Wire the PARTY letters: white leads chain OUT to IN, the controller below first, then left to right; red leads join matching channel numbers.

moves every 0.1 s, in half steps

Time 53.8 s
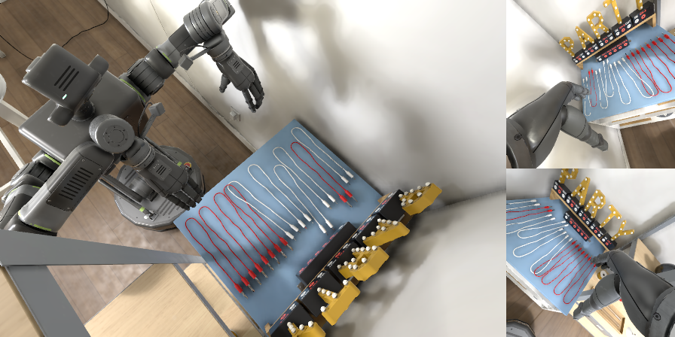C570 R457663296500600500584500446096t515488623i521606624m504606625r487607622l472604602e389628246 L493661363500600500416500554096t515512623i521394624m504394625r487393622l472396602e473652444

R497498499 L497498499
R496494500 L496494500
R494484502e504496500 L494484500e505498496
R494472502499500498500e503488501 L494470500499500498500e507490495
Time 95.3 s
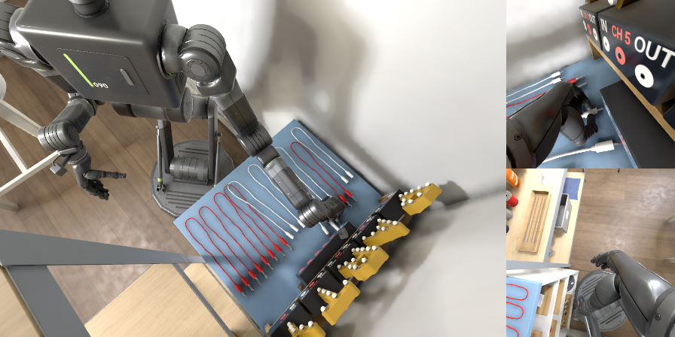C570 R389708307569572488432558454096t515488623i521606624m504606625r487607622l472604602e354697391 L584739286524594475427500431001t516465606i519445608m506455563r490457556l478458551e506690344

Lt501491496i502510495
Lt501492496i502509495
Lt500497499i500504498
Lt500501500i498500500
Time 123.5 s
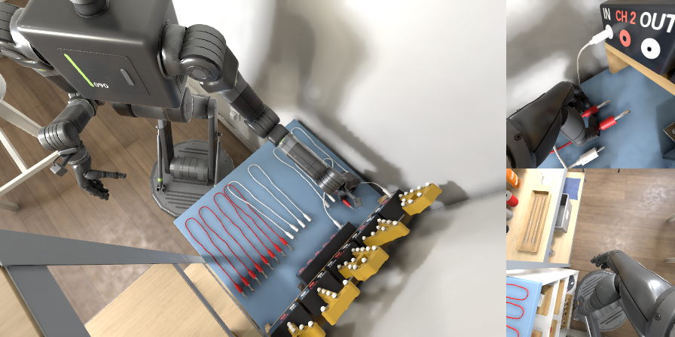C570 R389708306569572489432558454096t515488623i521606624m504606625r487607622l472604602e354697390 L599739310518596476420500440010t517471606i518435608m506457574r490460566l478461560e512689361

hold
hold
L497500499508500504500t500500501
L499500498513500508500
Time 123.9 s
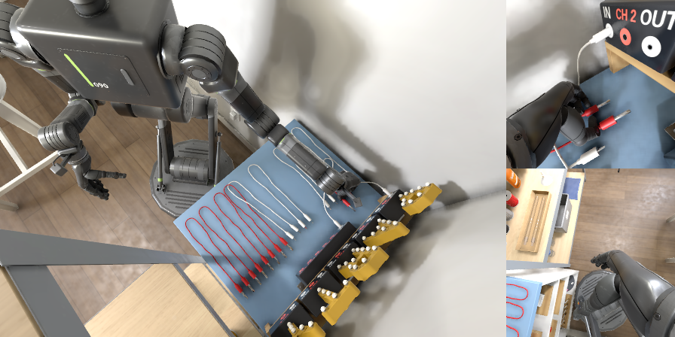C570 R389708307569572488432558454096t515488623i521606624m504606625r487607622l472604602e354697390 L599739311517596478420500440010t518471606i518436608m506457574r490460566l478461560e513689360

L499498498515500512500
L499498498515500512500i500499500
L499498498510500508500
hold
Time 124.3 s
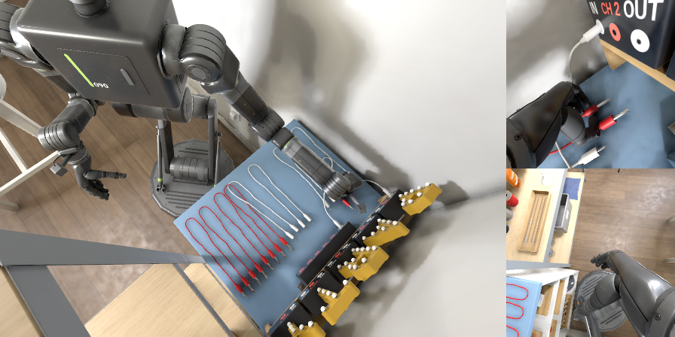C570 R389708306569572489432558454096t515488623i521606624m504606625r487607622l472604602e354697390 L599739311510599487420500440010t518471606i518435608m506457574r490460566l478461560e516687356

hold
hold
Lt500495500i500505500
hold
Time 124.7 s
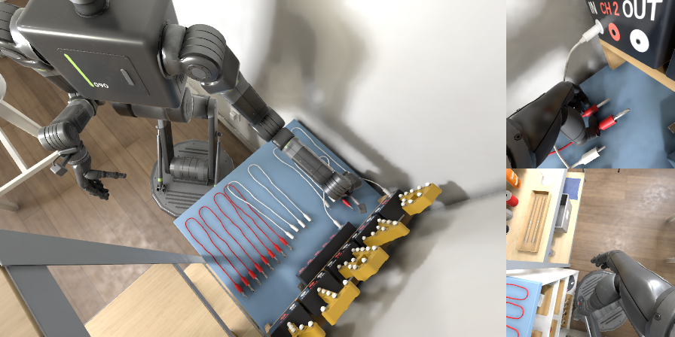C570 R389708307569572488432558454096t515488623i521606624m504606625r487607622l472604602e354697390 L599739311509599487420500440009t518470607i518436608m506457574r490460566l478461560e516687356

Li501505500
Li501505500
Li501505500
Lt500501499i500502499
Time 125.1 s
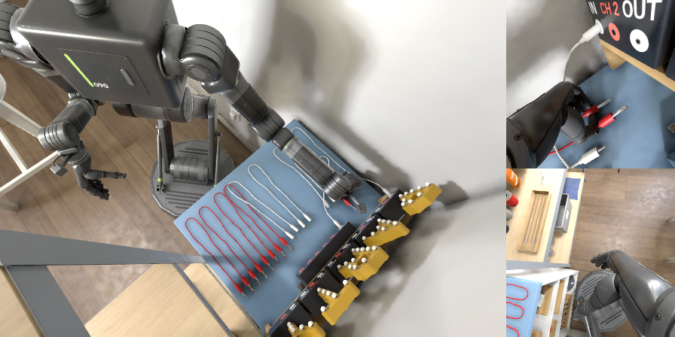C570 R389708307569572488432558454096t515488623i521606624m504606625r487607622l472604602e354697390 L599739311509599487420500440003t518467607i519441609m507457574r490460566l478461560e516687356

Lt501494497i501507496m500500498r500500498l501500498
Lt501489494i502511493m500500497r500500497
Lt501487494i502512493m500500497l501500497
Lm500500497r500500497
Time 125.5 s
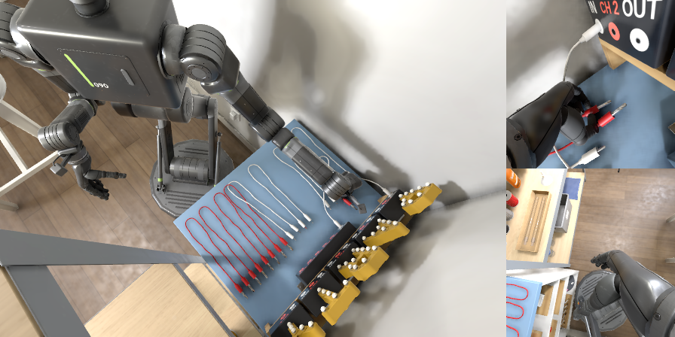C570 R389708306569572489432558454096t515488623i521606624m504606625r487607622l472604602e354697390 L599739311509599488420500440001t518466606i519443607m507456571r490460564l479461557e516687356

Lm500500497r500500497l501500497
Li502512494m500500497r500500497
Lm500500497r500500497l500500498
Lt501488494m500500497r500499497l500500498
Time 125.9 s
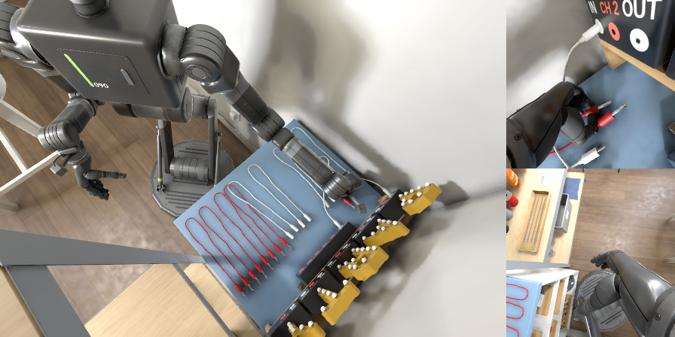C570 R389708306569572488432558454096t515488623i521606624m504606625r487607622l472604602e354697390 L599739311509599488420500440001t517466606i520443608m507456568r490460560l479461554e516687356

hold
Lt502488494i501513493m500500497r500499498l500499498
L496488498
L496476498e504498509
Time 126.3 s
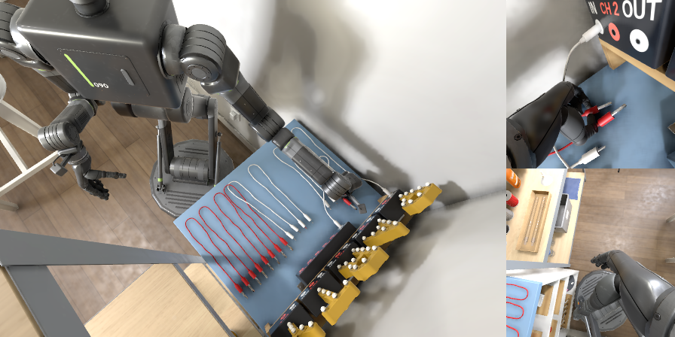C570 R389708306569572489432558454096t515488623i521606624m504606625r487607622l472604602e354697390 L599739311509599488420500440001t517465606i518443608m507456564r490459558l479460552e516687356

L495458496499498496500m500499498r500499499l500499499e505498511
L497438492501496490500
L498424487499490481500
L503416483498484472500r499499499l500499499
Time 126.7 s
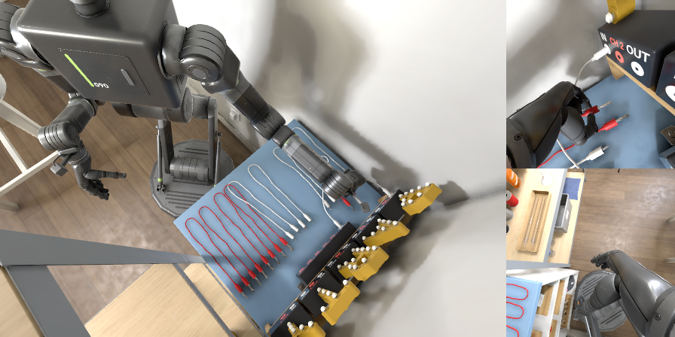C570 R389708307569572488432557454096t515488623i521606624m504606625r487607622l472604602e354697390 L599728310517598488423505437001t517465606i518443608m507455562r490458557l478459551e517687358

L511416483498480468500
L516416484497480466500
L521436491497482471500
L524462496500486478500
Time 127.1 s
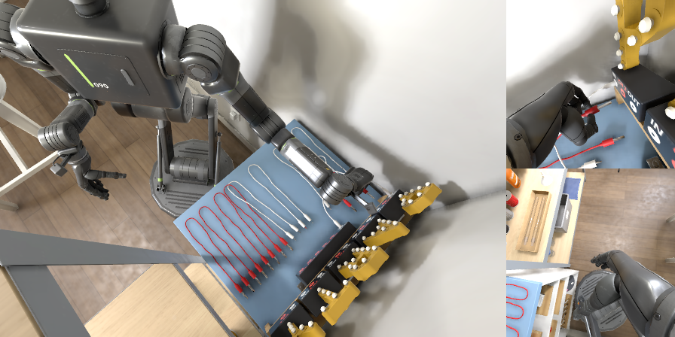C570 R389708306569572489432558454096t515488623i521606624m504606625r487607622l472604602e354697390 L603712307539591489435519427001t517465606i518443608m507455562r490458556l478458551e517686354

L525496498501492487500
L521522496e510492493
L516530494e509494496
L512522497499500498500
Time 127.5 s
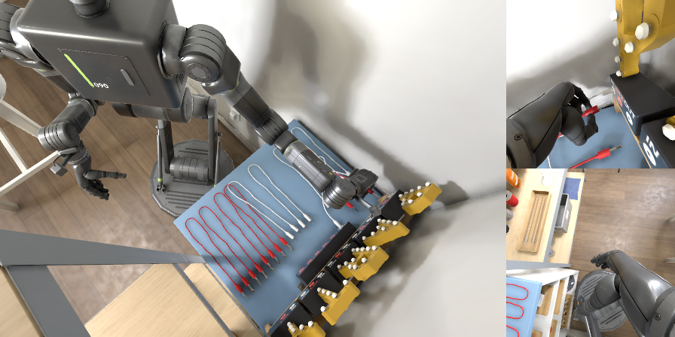C570 R389708306569572488432558454096t515488623i521606624m504606625r487607622l472604602e354697390 L608714307544589491438523425001t517465606i518443608m507455562r490458556l478458551e519685352

L505512497
hold
hold
hold
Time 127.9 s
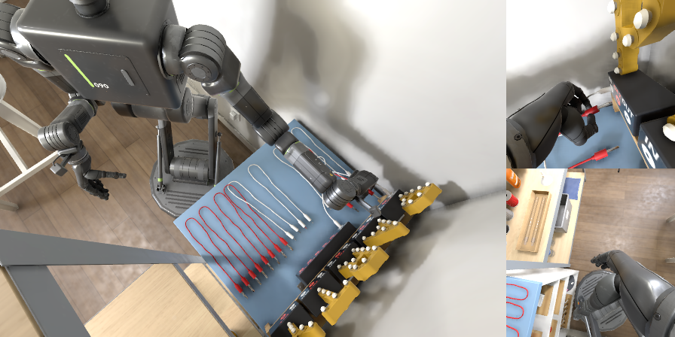C570 R389708306569572488432558454096t515488623i521606624m504606625r487607622l472604602e354697390 L609716307545589491439523425001t517465606i518443608m507455562r490458556l478458551e519685352

L503496498503504501500
L508496494503506501500
L511496491503506501500
L509496489503506501500
